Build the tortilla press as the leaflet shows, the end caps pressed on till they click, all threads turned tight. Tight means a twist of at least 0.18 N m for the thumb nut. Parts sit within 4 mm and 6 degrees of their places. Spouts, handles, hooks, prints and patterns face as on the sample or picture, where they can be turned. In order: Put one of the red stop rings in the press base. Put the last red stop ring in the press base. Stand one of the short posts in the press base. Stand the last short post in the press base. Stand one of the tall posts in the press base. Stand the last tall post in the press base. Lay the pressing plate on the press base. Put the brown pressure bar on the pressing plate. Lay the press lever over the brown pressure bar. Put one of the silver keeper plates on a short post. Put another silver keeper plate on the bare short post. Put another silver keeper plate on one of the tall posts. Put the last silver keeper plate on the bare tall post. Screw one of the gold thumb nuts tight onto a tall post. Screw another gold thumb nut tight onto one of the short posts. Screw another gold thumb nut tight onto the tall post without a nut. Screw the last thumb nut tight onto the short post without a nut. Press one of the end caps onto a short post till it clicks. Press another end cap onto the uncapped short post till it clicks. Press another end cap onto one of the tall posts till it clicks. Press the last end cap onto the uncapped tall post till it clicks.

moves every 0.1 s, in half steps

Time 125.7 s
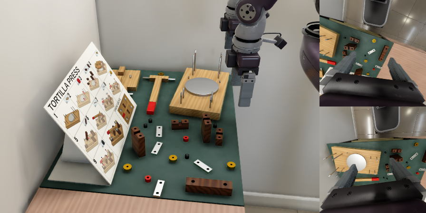C534 R559623516499600500502500400094e588503508 L552619446500600501501501400094e589506425

R502498498 L502498498
B500499503
B498497511
B496493523
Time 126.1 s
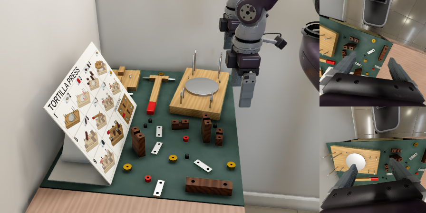C534 R558623515500600500504500400094e588503507 L552619445500600501503501400094e589506424

B495490535
B494486546
B492484555
B491481564
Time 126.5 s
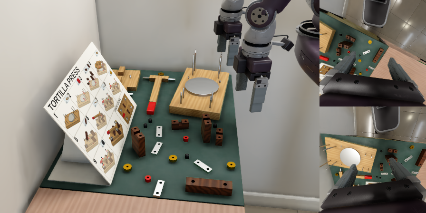C534 R552623509500600500518500402094e584503506 L557619439500600501517501401094e595506424

B490479571
B490477577
B490476579
B489475582
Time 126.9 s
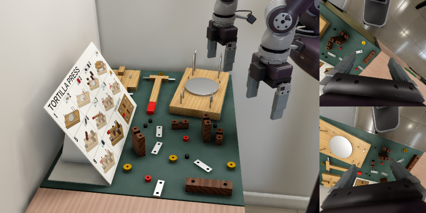C534 R545623498499600500539500408094e577503502 L565619431500600501538501408094e605506424

B489475583
B489476582
B490476578
B490478571
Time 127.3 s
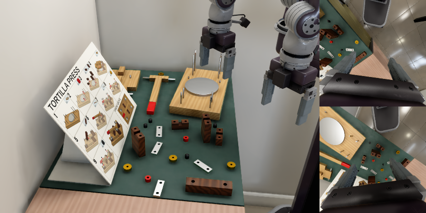C534 R541623486499600500559500419094e570503496 L575619425500600501558501419094e616506427

B491480565
B492483558
B493486548
B495490537
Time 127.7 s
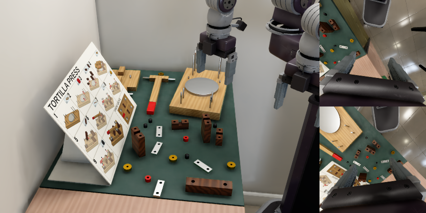C534 R539623477500600500571500430094e567503491 L583619422500600501571501429094e624506431

R504498499 B497493526
B498496514
L502500500
hold
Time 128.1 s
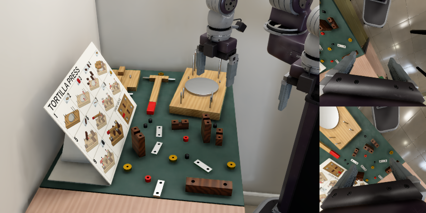C534 R539623474500600500574500432094e566503490 L585619421500600501573501432094e626506432

hold
hold
R496498503502502498500
R488504504505502493460
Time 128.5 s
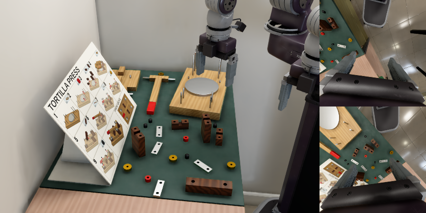C534 R539623474500600500573500432094e565503490 L585619421500600501573501432094e626506432

R478530505511504488460
R466562505514506484460
R456586506519508479473
R453598508521510477500
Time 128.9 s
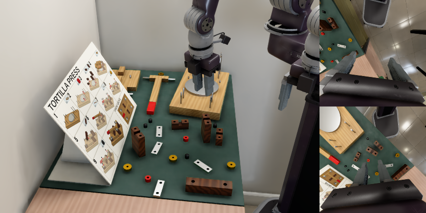C534 R531636475515598512570498428031e551515483 L585619421500600500573501432094e626506432

R453598510523510479500
R457590510522508481500
R469568508516504486500
R482540504511502492500
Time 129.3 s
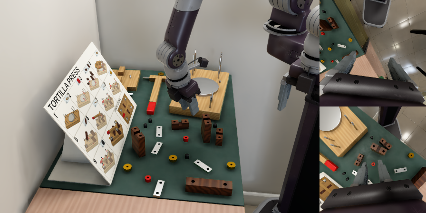C534 R522653477529593524566499425031e535537477 L584619421500600500573501432094e626506433

R492518501
hold
R502498500500500502500
hold
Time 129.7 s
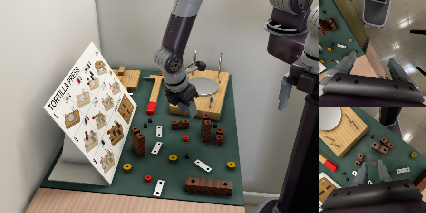C534 R522655477529592525565500424031e534541477 L585619421500600500573501432094e626506432

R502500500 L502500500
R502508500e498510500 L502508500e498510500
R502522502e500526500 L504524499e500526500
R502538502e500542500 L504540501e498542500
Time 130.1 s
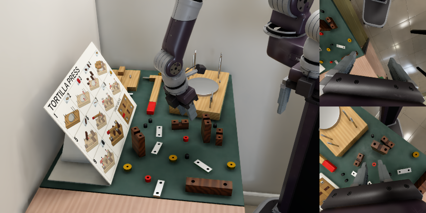C534 R521658477529592525565500424031e533543476 L585623421500600500573500432094e626509432

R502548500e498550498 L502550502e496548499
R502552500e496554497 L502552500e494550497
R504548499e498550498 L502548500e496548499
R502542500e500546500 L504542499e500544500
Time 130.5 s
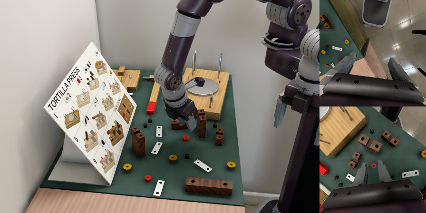C534 R521669477529592525565500424031e533553476 L584634421500600501573500432094e625519432

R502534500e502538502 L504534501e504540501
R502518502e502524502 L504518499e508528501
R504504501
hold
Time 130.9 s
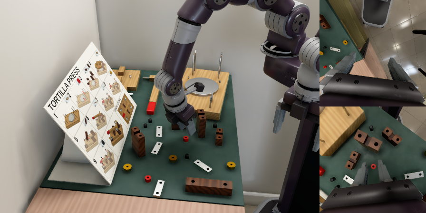C534 R521673477529592525565500424031e534558477 L585637421500600501573501432094e626524433

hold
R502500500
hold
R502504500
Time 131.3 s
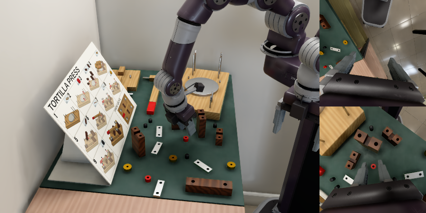C534 R521673477529592525565500424031e533558477 L585637421500600501573501432094e626524432

R502512500
R500522500
R500532500
R500532500500500500500
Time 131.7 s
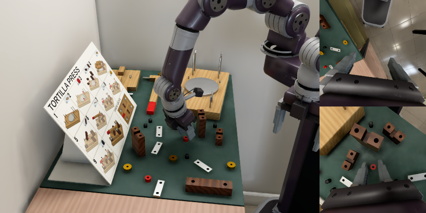C534 R521677477529592525565500424031e532563476 L585637421500600501573501432094e626524432

R502526500
R502514502
hold
hold
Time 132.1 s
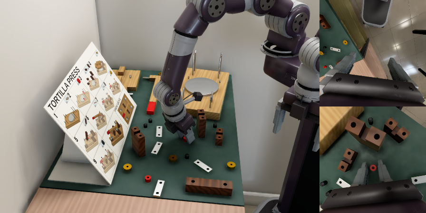C534 R521681477529592525565500424031e531566476 L585637421500600501573501432094e626524432

R502498500500500500469
hold
hold
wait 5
R506498499
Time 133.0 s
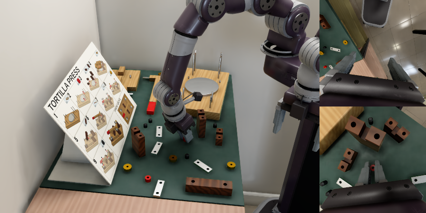C534 R521681477529592525565500424016e531566476 L585637421500600501573501432094e626524432

R506496499
hold
hold
R502496500
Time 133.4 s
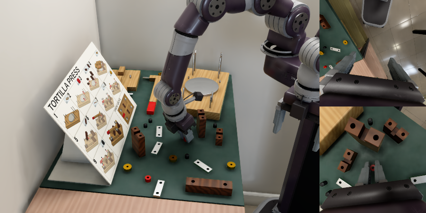C534 R521681477529592525565500424016e531566475 L585637421500600501573501432094e626524432

R502484502
R504468503
R510440515502502502500
R516420528503504504500
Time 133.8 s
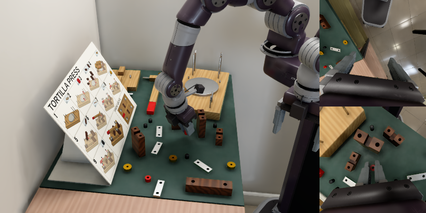C534 R522673479528592526565501424016e533560477 L585637421500600501573501432094e626524432

R525412547504508503500
R533418564506510503500
R541438581506514503500
R547462591504516503500
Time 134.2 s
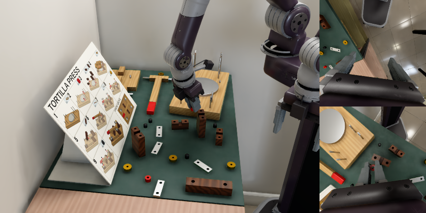C534 R529658493527593526558505419016e539543486 L585637421500600501573501432094e626524432

R552476600504518501500
R552484602502518500500
R552488602502520500500
R554488600502520500500
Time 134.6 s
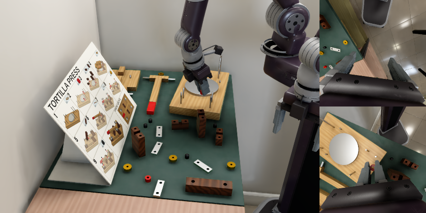C534 R539656514530593522547506412016e542537501 L585637421500600501573501432094e626524432

R554488598500520498500
R554490598499520496500
R554490600501522496500
R554490600503522496500
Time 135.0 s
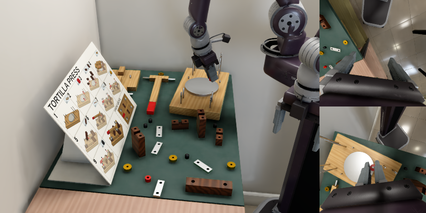C534 R549654534535592516533504406016e546534518 L585637421500600501573501432094e626524432

R554490598501522496500
R551490596497520496500
R547498591496520499500
R541512577496518501500
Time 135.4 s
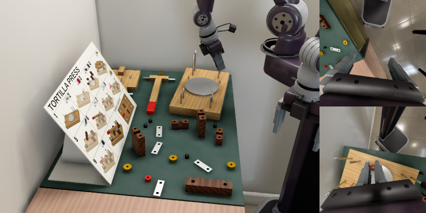C534 R559653553538592508518500402016e553534536 L585637421500600501573501432094e626524432

R527542549
R513566522502504500500
R505564505502502500500
R502544500
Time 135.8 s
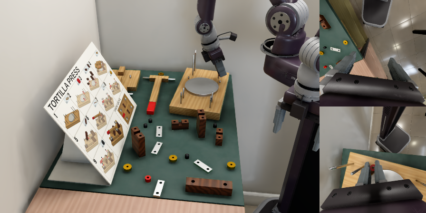C534 R562665558539592506515500401016e550543545 L585637421500600500573501432094e626524432

R502520498
hold
hold
R502500500
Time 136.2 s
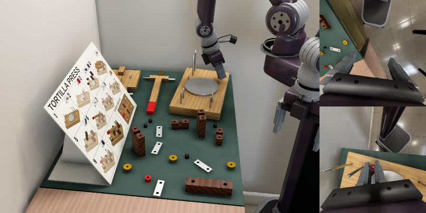C534 R562666558538592506515501401016e549546546 L585637421500600500573501432094e626524432

hold
R500504500
R500508500
R502510500 L502500500
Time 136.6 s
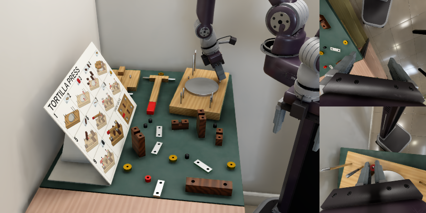C534 R561668558539592506515500401016e549547547 L585637421500600500573501432094e626524432

R502510500
R502510500
R502512500
R502512500
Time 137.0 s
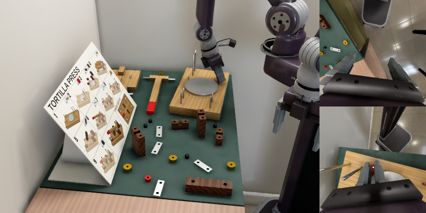C534 R561671558539592506515500401016e548549547 L585637421500600500573501432094e626524432

R502512498
R502508498500500500500
hold
hold
R502500500500500500510
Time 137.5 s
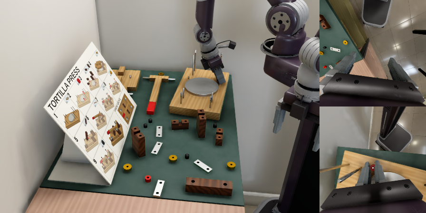C534 R561672558539592506515500401016e547551548 L585637421500600500573501432094e626524432

R502500500500500500508
hold
hold
hold
hold
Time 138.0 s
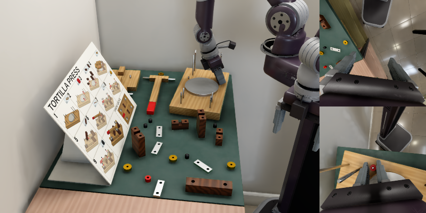C534 R561672558539592506515500401024e547551548 L585637421500600500573501432094e626524432

R502482500
R502464500
R502432500
R502408498
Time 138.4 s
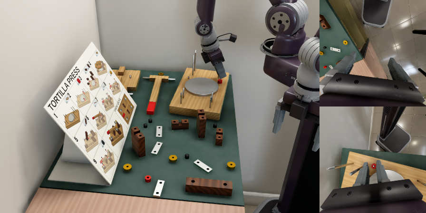C534 R561665558539592506515501401024e550544546 L585638421500600500573500432094e626524432

R499394496
R494396489502502500500
R481422466510506503500
R466458440521512507500
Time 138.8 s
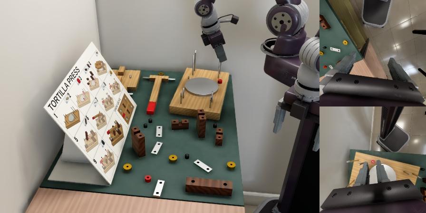C534 R559644554537592511512506401024e559528535 L585637421500600500573500432094e626524432

R453492420526516511500
R445512408526520517507
R441522403521524523500
R440526401512528529500
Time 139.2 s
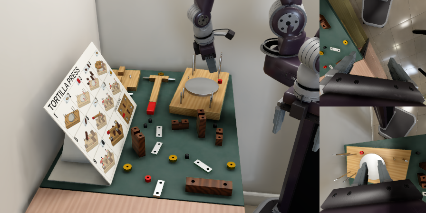C534 R548646537529593522499523403031e555528519 L585638421500600500573500432094e626524432

R442526399504530530500
R442524399498532529500
R442524397496532527500
R442524397495532523500
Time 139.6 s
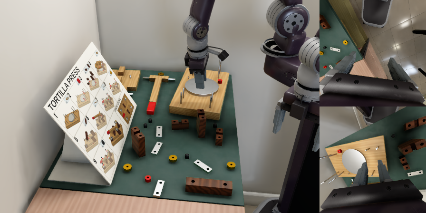C534 R534652514513597519470522407031e551531506 L585637421500600500573500432094e626524432

R442526397495532521500
R442524397494532519500
R441524395494530515500
R443524395492530513500
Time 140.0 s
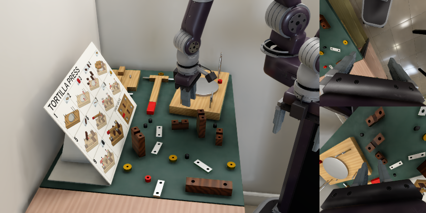C534 R521657493506599514449515416031e547537494 L585638421500600500573500432094e626524432

R444524397490530513500
R444524397489532512500
R443524395489532508500
R446524396487530506500
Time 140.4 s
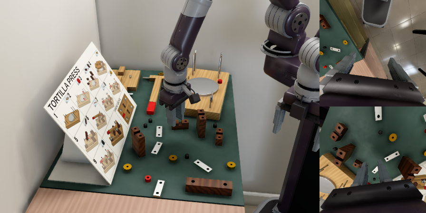C534 R509662472502600507431507428031e542545484 L585638421500600500573501432094e626524432

R445522394487530506500
R445524394484532504500
R445526394484532500500
R446526396481530496500
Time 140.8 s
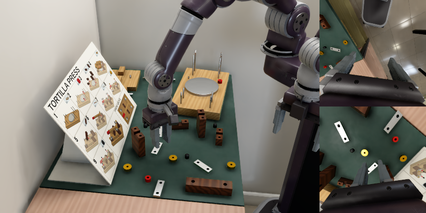C534 R498667450502600497416500445031e537556475 L585638421500600500573501432094e626524432

R450528398481528494500
R455528409481526494500
R466522430485520494500
R480512454489514495500
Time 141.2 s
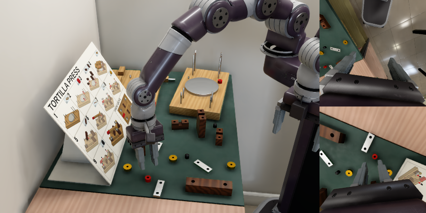C534 R489672434506599486409500459031e532571470 L584638421500600500573501432094e626524433

R493506477
R499500492496502501500
hold
hold
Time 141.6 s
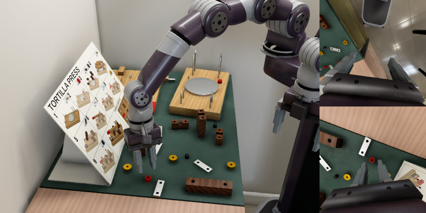C534 R488673432506599484408499461031e532574469 L585638421500600500573501432094e626524433

R504508501
R504518501
R504528501
R502532500
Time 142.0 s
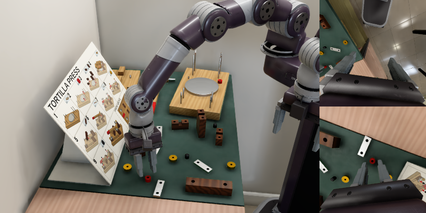C534 R488677432506599484408499461031e531577469 L585638421500600501573501432094e626524432

R502530500
R502522500
R504510499
R504502501
